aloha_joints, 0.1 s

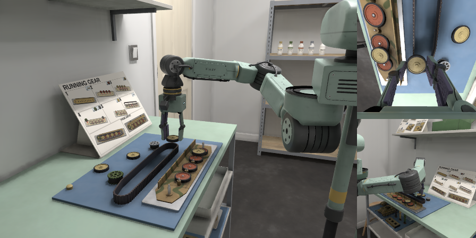R joints 73 103 -76 113 -73 97 -48, 649 -108 87, 1 -1 -100, 100 1 1, 47. Torso joints 619. Base. Camera 302 706 417, 35 -89 -29, -93 -37 -1
[1.268, 1.798, -1.332, 1.966, -1.278, 1.695, -0.838, 0.39, 0.619, 0.000, 0.000, 0.000]

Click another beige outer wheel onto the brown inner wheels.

[1.300, 1.807, -1.290, 2.114, -1.222, 1.681, -0.715, 0.32, 0.619, 0.000, 0.000, 0.000]
